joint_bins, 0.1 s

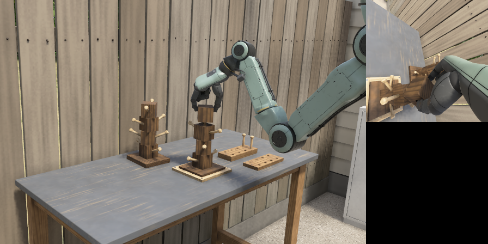R joints -7 33 114 16 -108 -44, 667 124 261, 27 -19 -94, 58 82 0, 34, tips 19 19 149, 19 90 150, 8 54 76, -13 51 68. Torso joints 673. Camera -493 1048 569, 79 -56 -24, -57 -82 4

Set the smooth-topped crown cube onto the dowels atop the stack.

128 127 128 128 129 128 41 128 128 128 128 128 128 128 128 128 128 128 128 128
